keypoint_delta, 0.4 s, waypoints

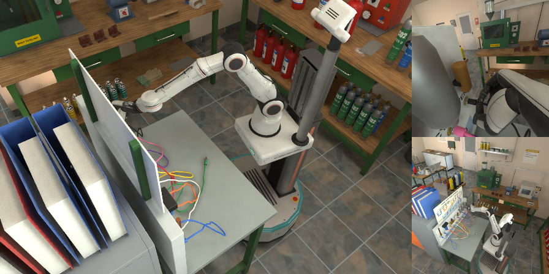R -458 1222 1080, -54 74 -39, -59 0 81, 0, tips 25 53 155, 27 75 157, 9 61 99, -14 57 88, -30 57 79. Base. Camera 1409, 1 77 64, 100 -1 0

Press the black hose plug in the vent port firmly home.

R496500494500500500500500500t501508496i501493496m500500493r499501493l500502495 B500500500
